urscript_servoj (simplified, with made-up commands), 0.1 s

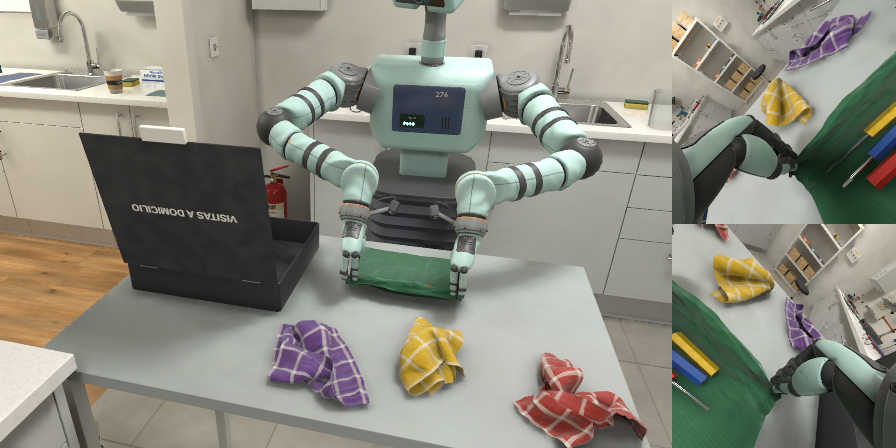R joints 77 42 -76 88 66 -79 99, 599 -111 44, 0 0 -100, 100 -7 0, 0, tips 11 36 105, 18 41 105, 2 41 105. L joints 72 39 -67 84 64 -78 85, 612 100 44, 0 0 -100, -100 6 0, 0, tips 12 -33 105, 18 -42 105, 3 -38 105. Torso joints 250. Base. Camera 1502 36 598, -88 -18 -43, -20 98 1
right: servoj([1.3437, 0.7378, -1.3294, 1.5397, 1.1498, -1.3805, 1.7300])
right: rq_move(255)
right: set_thumb([0.011, 0.036, 0.105])
right: set_index([0.018, 0.041, 0.105])
right: set_middle([0.002, 0.041, 0.105])
left: servoj([1.2513, 0.6808, -1.1644, 1.4666, 1.1112, -1.3531, 1.4802])
left: rq_move(255)
left: set_thumb([0.012, -0.033, 0.105])
left: set_index([0.018, -0.042, 0.105])
left: set_middle([0.003, -0.038, 0.105])
set_torso([0.250])
set_base([0.000, 0.000, 0.0000])

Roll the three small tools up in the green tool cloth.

right: servoj([1.3501, 0.7528, -1.3256, 1.5665, 1.1651, -1.4014, 1.7410])
right: rq_move(254)
right: set_thumb([0.017, 0.066, 0.091])
right: set_index([0.016, 0.023, 0.096])
right: set_middle([0.004, 0.032, 0.100])
left: servoj([1.2566, 0.6934, -1.1602, 1.4911, 1.1268, -1.3751, 1.4920])
left: rq_move(254)
left: set_thumb([0.016, -0.061, 0.090])
left: set_index([0.016, -0.023, 0.096])
left: set_middle([0.005, -0.029, 0.100])
